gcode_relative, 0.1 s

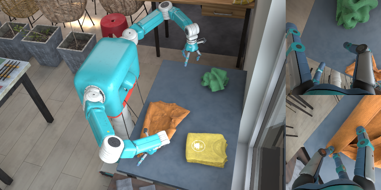R 299 -320 40, -57 0 -82, 82 1 -57, 0, tips 0 -6 125, 75 0 122, 0 5 128, -85 0 117. L 431 336 199, 0 -1 -100, 98 -18 0, 70, tips 0 42 123, 96 0 109, 0 -42 123, -96 0 109. Base. Camera 697 -1001 1369, -30 60 -74, 94 32 -12

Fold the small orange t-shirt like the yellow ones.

T2 G91 G1 X-2.5 Y-8.7 Z-0.2 A0.0 B0.1 C0.5 S55.9
T2 M100 (thumb) 0.0 -8.0 0.0
T2 M100 (middle) 0.0 8.0 0.0
